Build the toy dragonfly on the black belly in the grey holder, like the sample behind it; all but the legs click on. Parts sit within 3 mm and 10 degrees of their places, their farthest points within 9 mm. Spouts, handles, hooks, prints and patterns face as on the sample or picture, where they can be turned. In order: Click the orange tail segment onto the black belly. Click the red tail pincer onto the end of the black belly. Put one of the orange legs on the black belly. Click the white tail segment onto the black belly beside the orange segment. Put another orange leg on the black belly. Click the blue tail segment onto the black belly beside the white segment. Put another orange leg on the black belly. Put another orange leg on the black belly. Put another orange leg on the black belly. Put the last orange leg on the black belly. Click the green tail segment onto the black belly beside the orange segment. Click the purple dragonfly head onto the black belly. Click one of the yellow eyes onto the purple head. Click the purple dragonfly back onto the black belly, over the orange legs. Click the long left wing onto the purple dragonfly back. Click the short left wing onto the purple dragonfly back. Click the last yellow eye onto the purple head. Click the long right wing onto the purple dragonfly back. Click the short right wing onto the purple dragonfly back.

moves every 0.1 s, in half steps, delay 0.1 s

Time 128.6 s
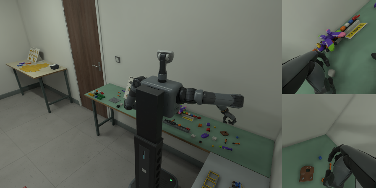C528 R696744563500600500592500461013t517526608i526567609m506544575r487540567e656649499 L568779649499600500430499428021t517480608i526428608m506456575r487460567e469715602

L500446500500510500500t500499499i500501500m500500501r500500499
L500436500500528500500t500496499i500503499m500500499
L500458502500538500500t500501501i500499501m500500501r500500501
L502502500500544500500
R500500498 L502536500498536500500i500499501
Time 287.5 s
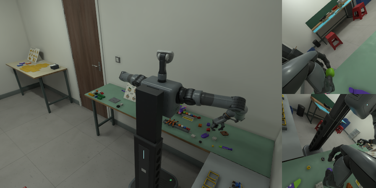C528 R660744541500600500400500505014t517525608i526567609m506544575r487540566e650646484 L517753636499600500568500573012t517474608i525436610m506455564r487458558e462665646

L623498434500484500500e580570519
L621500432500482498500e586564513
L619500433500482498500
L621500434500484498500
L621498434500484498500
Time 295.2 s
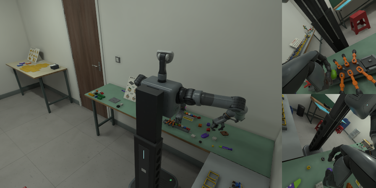C528 R660744541500600500400500505014t517525608i526567609m506544575r487540566e650646484 L587769599500600500536500593000t517461607i524450609m506456572r487459564e519697636

hold
L500502500m500500498r500500499
L500504500r500500499
L500510500
L500514500
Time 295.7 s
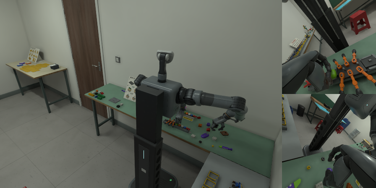C528 R660744541500600500400500505014t517525608i526567609m506544575r487540566e650646484 L588769599500600500536500593000t517461607i524450609m506456569r487459562e519697636

L500514500
L498516500t501497499i500503498
L498522500t501493498i499506497m500500499
L500528500t501491497i499508496m500499498r500499498
L498532502m500500497
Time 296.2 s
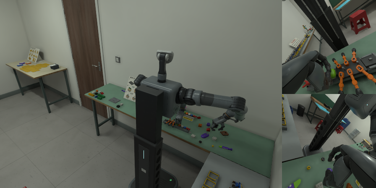C528 R660744540500600500400500505014t517525608i526567609m506544575r487540566e650646484 L588771599500600500536500593000t517460605i524451607m506456568r487459561e519697635

L498532502m500500497r500499497
L498532504498498500500m500500497
L498532504r500499498
Lm500499498r500500498
hold
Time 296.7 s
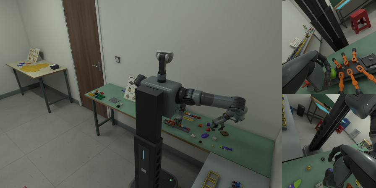C528 R659744540500600500400500505014t517525608i526567609m506544575r487540566e650646484 L588771599500600500536500593000t517460604i524451606m506456564r486457558e519698635

R504500508500492500500t500494500i501506500 L498518504t502494500i500505499m500499500r500501500
R506500516500476500500t500489501i501511501 L498492504t501502502i500496502m500501505r500501504
R508500526500458500500t500487504i501513504 L496452506500500500500t501511502i502485502m500501509r500500507e490480522
R506498534500444500500 L494408508t501514503i502482502m500499508r500500507
R504498536500434500500 L480384516500498500500i501486501m500500506r500500506
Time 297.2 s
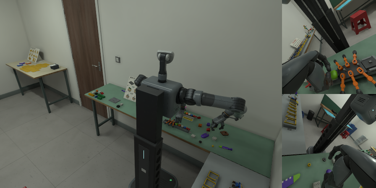C528 R661745544500600500401500483030t517514610i527579611m506544575r487540566e652649487 L588765599500600500536500593000t517465607i525443608m506456570r487458562e518696637

R504498540500426500500i500501501 L464380530500494500500t500507501m500500504r500502504
R509500542500422498500 L443398551500490500500
R509500544500422498500 L421430573498486502500t500501499
R507500544498422500500 L407462587498482502500
R507500542498422500500 L399486593498480502500
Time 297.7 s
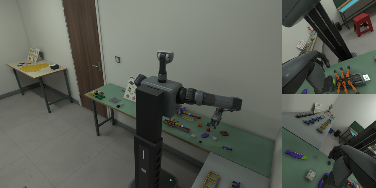C528 R663744555500600500435500424035t517512612i527581613m506544575r487540566e656656502 L574739612501600500528500596014t517475608i526433609m506456575r487460567e502686648

R507500542500422498500 L397498595498480502500
R507500542502422498500 L399502593500482502500e392446497
R507502542500422500500 L399502593500482502500
R508500540500422500500e502488536 L401502593498480502500
R508500540500422500500e502482528 L399502593498480502500
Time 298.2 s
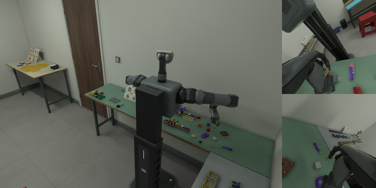C528 R665744566500600500502500400035t517512612i527581613m506544575r487540566e658657515 L546738637501600500510500599013t518474608i526433609m506456575r487460567e471673649

R509500542500422500500 L399502593500480502500
R507502542500422500500 L399504593500482500500
R509500542502422500500 L401502593500482500500
R509500542502422500500 L399502593500480502500
R509500542502422500500 L401502593500480502500
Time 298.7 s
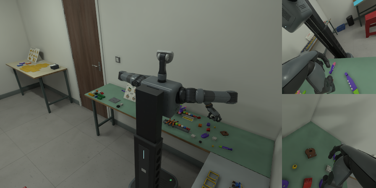C528 R667744578500600500569500427035t517512612i527581613m506544575r487540566e658653521 L519738663501600500492500600013t518474608i526433609m506456575r487460567e455659643

R506502540500422500500 L401504593498482502500
R509502542500424500500 L403504593498482500500e500494500
R509506542500422500500 L407508587500482500500
R509510542502422500500 L419512577502484502500
R508514540502422500500 L439522559502488502500
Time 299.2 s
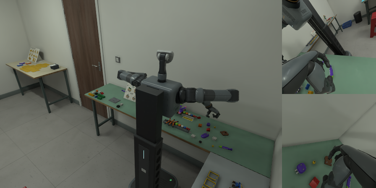C528 R669745589500600499600500492035t517512612i527581613m506544575r487540566e658649518 L492739687501600499475501597013t518475608i526433609m506456575r487460567e453657642

R508520540502422502500 L464532536500494502500
R508530540502422502500 L482532518500498502500
R508542540502424502500
R508558538502432500500
R508576530502444500500e498532536
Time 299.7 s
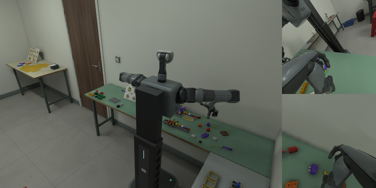C528 R672753600500600500580500560035t517512612i527581613m506544575r487540566e658648516 L484745694500600499470501596013t518475608i526433609m506456575r487460567e457663644

R506578520502462502500
R502570510502480502500
R500552502 L500502500
R500528498500500500500 L500500500
R502510500
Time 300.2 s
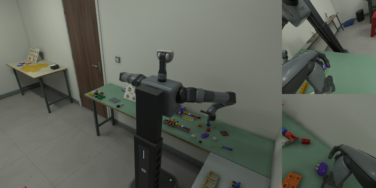C528 R673770604500600500563500578035t517512612i527581613m506544575r487540566e658657523 L484745694500600499471501596013t518475608i526433609m506456575r487460567e457663644

hold
hold
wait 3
L500498500
L502498502
hold
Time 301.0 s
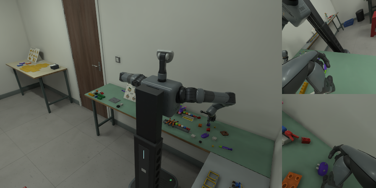C528 R673771604500600500563500578035t517512612i527581613m506544575r487540566e657658524 L484745694500600500471500596013t518475608i526433609m506456575r487460567e457663644

L500500500
hold
R500502500
R500510502502498500500
R500520504
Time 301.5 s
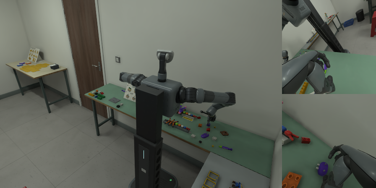C528 R673771604500600500563500578035t517512612i527581613m506544575r487540566e657658524 L485744694500600500471500596013t518475608i526433609m506456575r487460567e457663644

R500522504
R500520502
R500518500
R500518500
R500514500
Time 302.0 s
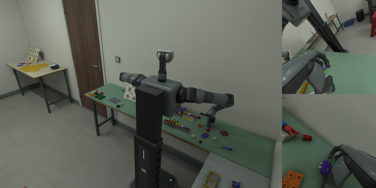C528 R673777605500600501563500578035t517512612i527581613m506544575r487540566e656662526 L485745694500600500471500596013t518475608i526433609m506456575r487460567e457663644

R500512498
R500510498
R500510500
hold
hold
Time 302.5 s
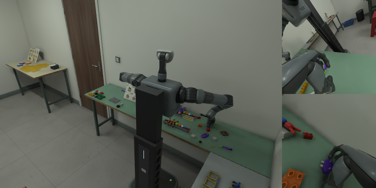C528 R673779605500600501563499578035t517511612i527581613m506544575r487540566e656665527 L484744694500600500471500596013t518475608i526433609m506456575r487460567e457663644

hold
R500496500t500503496i500497496
R500490500t500505496i500495496
R500490500t500505497
Rt500505499i500496499
Rt500505500i500495500
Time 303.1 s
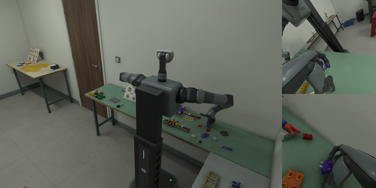C528 R673778605500600501562499578028t517516608i527577609m506544575r487540566e656664526 L485745694500600499471500596013t518475608i526433609m506456575r487460567e457663644

Rt500505500 L500500500
Ri500495500
Rt500498500i500499500
Rt500503499i500495499m500500499r500500499
Rt501508498i500491497m500500497r500500497
Rt501512496i499489495
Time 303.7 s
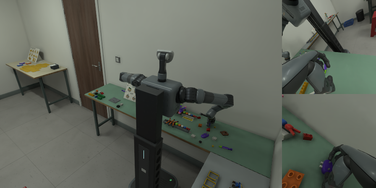C528 R673778605500600501563499578023t517519608i526572609m506544574r487540565e656663526 L485745694500600500471500596013t518475608i526433609m506456575r487460567e457663644

Rm500500497r500500497
R500496500t501514496i499487495m500500497r500500497
R500474500m500500497
R498448500m500500497r500500497
R484422500m500500497r500500497
